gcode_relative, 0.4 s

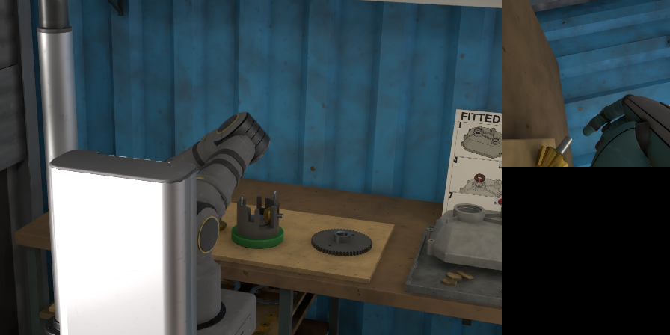R 623 265 55, 66 -16 -73, 64 61 46, 33, tips 13 8 104, 13 70 105, 6 37 62. Base. Camera -1179 -529 760, 90 30 -31, 32 -95 2

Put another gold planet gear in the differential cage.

G91 G1 X3.0 Y2.1 Z-14.4 A0.0 B0.0 C-0.7 S32.7
